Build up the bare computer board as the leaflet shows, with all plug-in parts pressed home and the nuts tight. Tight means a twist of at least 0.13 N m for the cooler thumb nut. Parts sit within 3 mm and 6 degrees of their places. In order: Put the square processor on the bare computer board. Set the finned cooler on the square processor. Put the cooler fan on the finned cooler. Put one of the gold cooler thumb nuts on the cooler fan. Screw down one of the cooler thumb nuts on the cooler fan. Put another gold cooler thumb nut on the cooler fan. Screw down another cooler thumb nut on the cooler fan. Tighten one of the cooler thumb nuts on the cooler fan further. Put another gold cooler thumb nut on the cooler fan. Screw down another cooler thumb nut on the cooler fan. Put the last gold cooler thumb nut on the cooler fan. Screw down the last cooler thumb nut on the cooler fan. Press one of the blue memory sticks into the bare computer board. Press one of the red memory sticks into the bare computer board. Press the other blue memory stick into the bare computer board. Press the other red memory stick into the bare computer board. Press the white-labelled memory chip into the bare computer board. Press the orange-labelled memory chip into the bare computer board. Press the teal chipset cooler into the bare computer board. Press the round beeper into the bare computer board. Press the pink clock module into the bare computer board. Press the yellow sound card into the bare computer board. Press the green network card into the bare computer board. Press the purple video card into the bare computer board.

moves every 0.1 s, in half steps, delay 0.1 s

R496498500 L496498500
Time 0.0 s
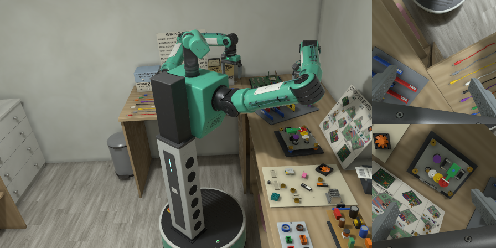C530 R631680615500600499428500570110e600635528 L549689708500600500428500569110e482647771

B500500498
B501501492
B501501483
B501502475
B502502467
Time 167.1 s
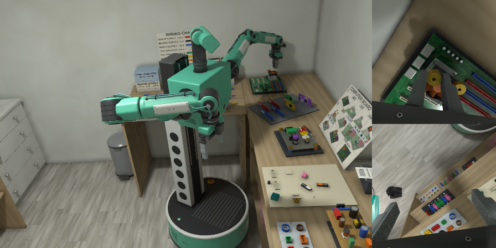C530 R507680507499600500557500582110e415635522 L650740845500600500540500408021e585658785

hold
hold
hold
L494498497
hold
L496496497
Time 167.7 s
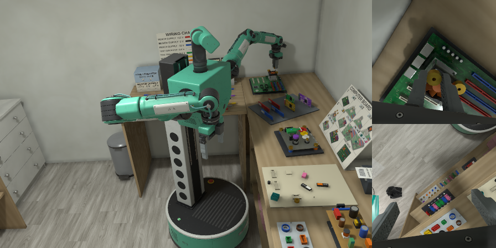C530 R507680507499600500557501582110e416635522 L650740845500600500540500408021e585658785

hold
hold
L500498498498500500500
L503500496
L503504496
L498506498
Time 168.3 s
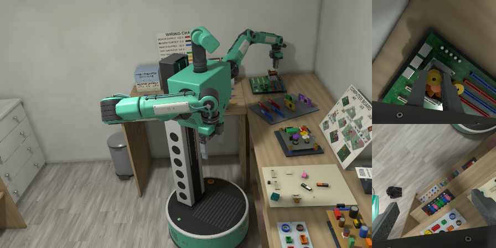C530 R507680507499600500557501582110e416635522 L651741844500600499540500408021e585658785

L496512499
L496516499
L498512500
hold
hold
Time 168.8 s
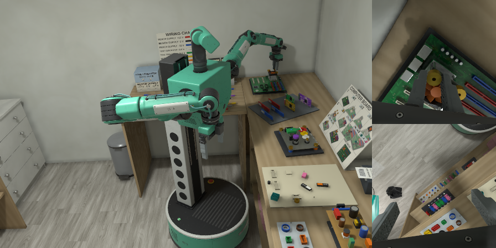C530 R507680507499600500557500582110e416635522 L650744844500600499540500408021e586660785

L498498498498548498500
L498498498498596498500
L498498498498614500500
L498498498500616500500
L498498498498616500500
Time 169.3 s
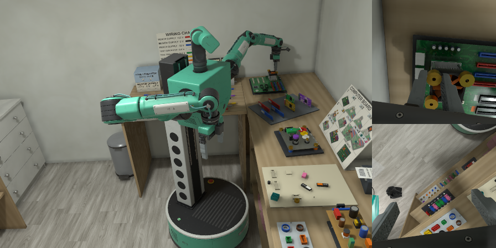C530 R507680507499600500557500582110e416635522 L650744844500600500464500407021e584661786

L498498498498616500500
L498498498498616500500
L498498498498616500500
L498498498498616500500
L498498498498616500500
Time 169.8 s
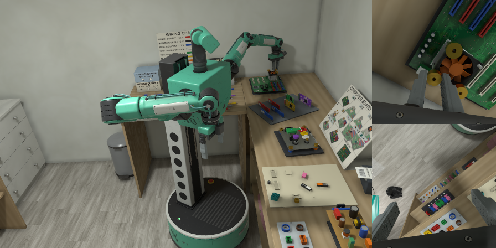C530 R507680507499600500557500582110e416635522 L650744844500600500403500478021e582663787

L500498498498618500500
L500498498498618500500e500506500
L500498498498616498500
L500498498500616498500
L500498498500616498500
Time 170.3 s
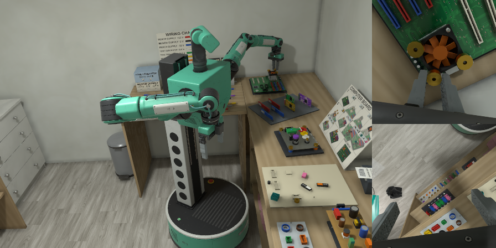C530 R507680507499600500557500582110e416634522 L650744844500600499435501576021e581665788

L500498498498616500500
L500498498498616500500
L500498498498616498500
L500498498498616498500
L500498498498608500500
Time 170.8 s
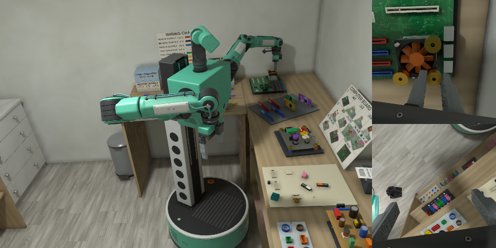C530 R506680507499600500557500582110e416634522 L650744845500600499547501588021e579668789

L500498498500568500500
L500498498500526498500
hold
hold
L500498498500450500510
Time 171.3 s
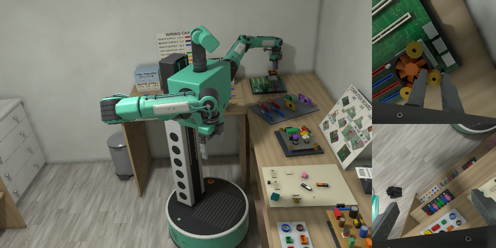C530 R506680507499600500557500582110e416634522 L650744844500600499572501570021e579668789

L500498498500400500509
L500498498500382498500
L498498500500382498500e505486497
L498498498500382500500
L496496499500380500500
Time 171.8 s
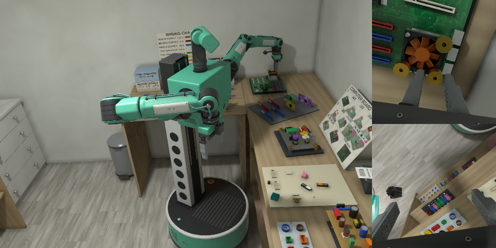C530 R507680507499600500557501582110e416634522 L651744844500600499489501599030e580667788

L498496500500382500500
L496496501500382500500
L496496499500382500500
L496496499500382500500
L496498499500382500500
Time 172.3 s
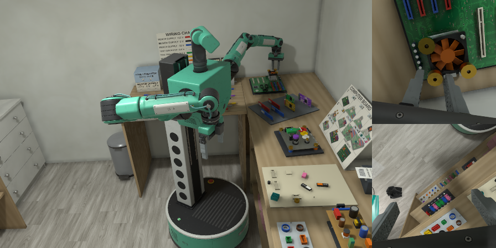C530 R507680507499600500557501582110e416635522 L651744844500600499403500524030e582664788

L498498502502382500500
L498496500502382500500
L498496500500382500500
L496496499500382498500e509486495
L496498499500382500500
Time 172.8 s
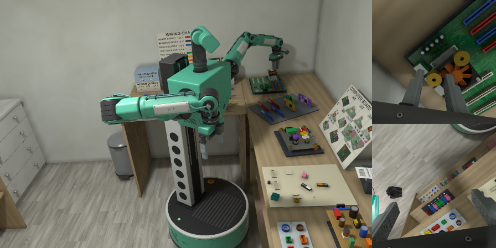C530 R507680507499600500557501582110e416635522 L651744844500600499427499432030e583663787

L496496499500382500500
L498496500502382500500
L498496502502382500500
L498498500500390500500
L498498500500430500500
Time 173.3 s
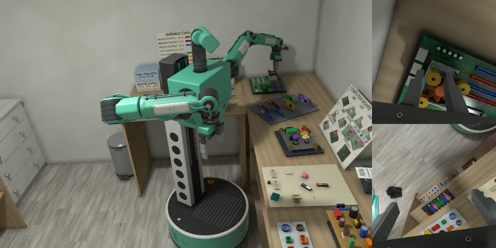C530 R507680507499600500557500582110e416635522 L651744844500600499527499404030e585660785

hold
hold
L496496499500500500500
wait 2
L498498500500550498488
L498498500500598498500
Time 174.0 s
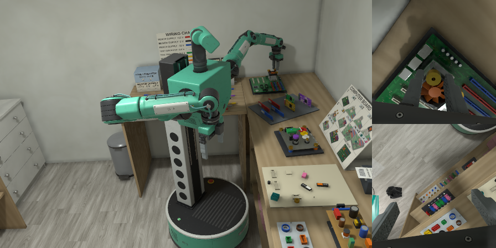C530 R507680507499600500557501582110e416635522 L651744844500600499534499406022e585660785

L498498498498616500500
L496498497500618500500
L498498498500618500495
L498498500498618500500
L498498500498618500500
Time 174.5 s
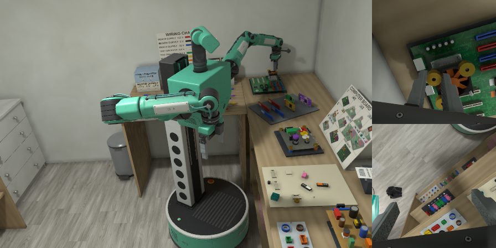C530 R507680507499600500557500582110e416635522 L651744844500600500432500427021e583662787

L498498500498616500500e498506502
L498498500498616500500
L498498500500618500500
L500498500500618500500
L500498500498618500500
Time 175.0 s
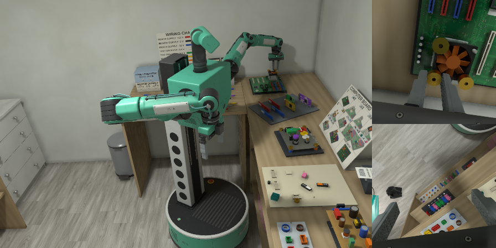C530 R507680507499600500557500582110e416635522 L650744844500600499404500527021e581664788

L500498500498618498500
L500498500500618498500
L500498498500618498500
L500498498498618498500
L500498498498618498500
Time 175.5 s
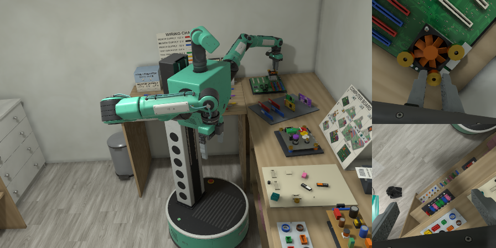C530 R507680507499600500557500582110e416635522 L650744844500600499470501595021e580666788

L500498498500618500500
L500498498500618500500
L502496498498610500500
L501496496498568498500e502498500
L501496496498524498500
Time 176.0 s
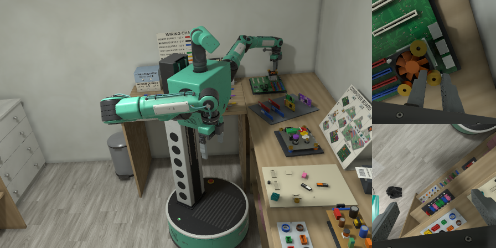C530 R507680507499600500557501582110e416635522 L650744845500600499568501573021e579668789

hold
hold
L501496496500452500510
L501498496500402500508
L498498498500382500500
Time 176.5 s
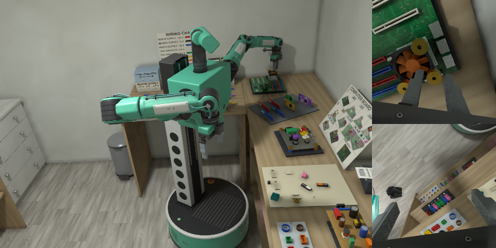C530 R506680507499600500557501582110e416635522 L651744844500600499551501586031e580667789

L498498502500382500500
L498496502500382500500
L496496499502382500500
L496496499502382500500
L496496499500382500500
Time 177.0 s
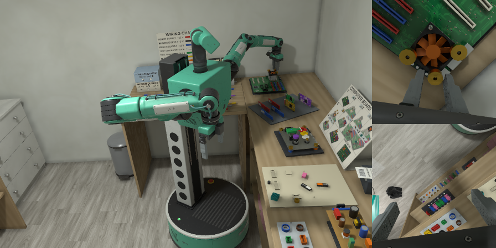C530 R507680507499600500557501582110e416635522 L651744844500600499437500578029e581665788

L498498500500382498500
L498498500500382500500
L496498499500382500500
L498498500500384500500e510486492
L498496500500384500500
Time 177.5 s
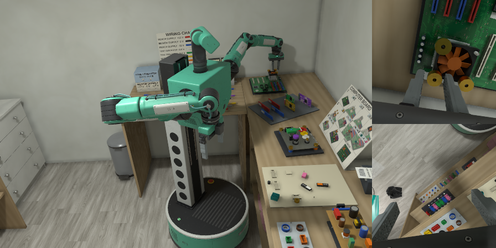C530 R507680507499600500557501582110e416635522 L651744844500600499402500479029e583663787

L498496500502382500500
L496498499502382500500
L496496499500382500500
L498496500500382498500
L498498500500382498500
